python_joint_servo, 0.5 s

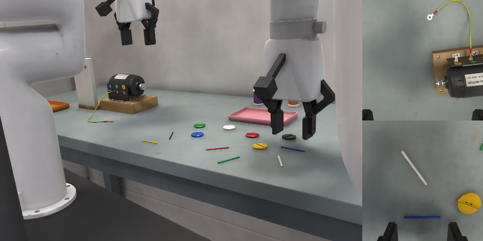R joints 40 12 6 123 -2 46 -136, 403 14 851, 0 0 -100, -5 100 0, 50. L joints -75 -23 48 127 18 70 144, 433 470 998, 0 0 -100, 0 100 0, 89. Camera -162 -295 1049, 66 70 -28, 71 -70 -8
right.servo_j([0.690, 0.209, 0.100, 2.140, -0.030, 0.798, -2.380])
right.gripper.move(0.050)
left.servo_j([-1.316, -0.407, 0.837, 2.208, 0.317, 1.230, 2.510])
left.gripper.move(0.089)

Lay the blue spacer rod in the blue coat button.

right.servo_j([0.689, 0.230, 0.101, 2.153, -0.034, 0.764, -2.382])
